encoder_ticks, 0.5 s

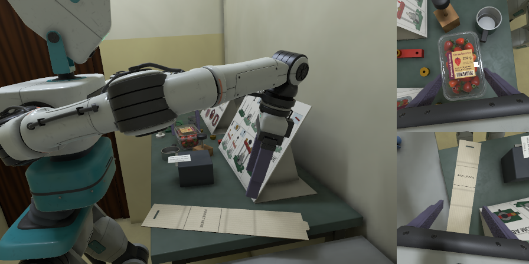R joints 107 31 -104 60 -64 104 -133, 525 -242 124, -25 8 -97, 30 95 0, 108. L joints 99 83 -97 103 109 -83 116, 407 380 50, 5 -34 -94, -99 -14 0, 112. Torso joints 301. Base. Camera 356 -748 424, 9 94 -32, 99 -12 -6
3268,2401,865,2732,1320,3228,533,108,3174,2996,950,3215,3292,1102,3373,112,301,0,0,2048

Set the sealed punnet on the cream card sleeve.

3268,2402,865,2733,1320,3228,533,108,3241,2968,1032,3185,3330,965,3410,102,301,0,0,2048
